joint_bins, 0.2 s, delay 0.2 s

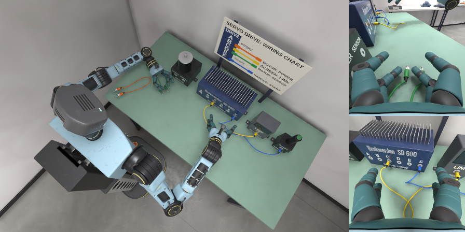R joints -19 32 29 131 53 -62 80, 480 -359 144, 83 19 -53, 22 -98 0, 112, tips 19 -66 131, 19 66 131, -19 66 131, -19 -66 131. L joints 44 16 -35 49 106 -91 -8, 507 42 46, -27 -91 -31, -96 29 0, 73, tips 19 44 131, 19 -44 131, -19 -18 131, -19 18 131. Torso joints 725. Base. Camera 97 -355 1187, 24 20 -95, 62 -78 0

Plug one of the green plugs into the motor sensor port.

128 128 128 128 128 128 128 255 128 128 128 128 128 128 128 128 128 128 128 128 129 128 128 125 128 127 126 166 128 128 128 128 128 128 128 128 128 128 128 128 128 128 128 128
